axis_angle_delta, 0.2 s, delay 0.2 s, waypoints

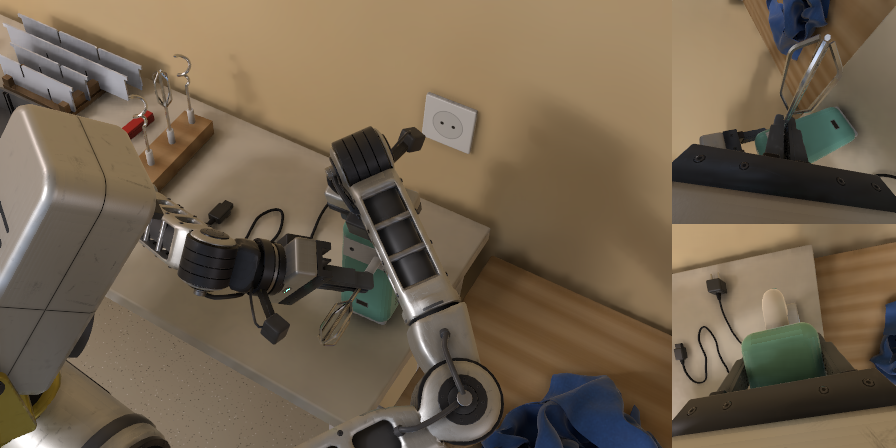R 523 -137 145, 35 5 -93, 14 -99 0, 76. L 432 -168 149, 67 -60 -44, -7 53 -84, 4. Camera -115 -517 972, 55 39 -74, 59 -81 1

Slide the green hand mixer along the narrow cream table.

right position: -0.4 0.0 0.0; rotation: 0.01 0.89 -0.46 0.5; gripper: 6.6
left position: -0.2 0.2 0.0; rotation: -0.37 0.57 0.73 0.8; gripper: 3.3
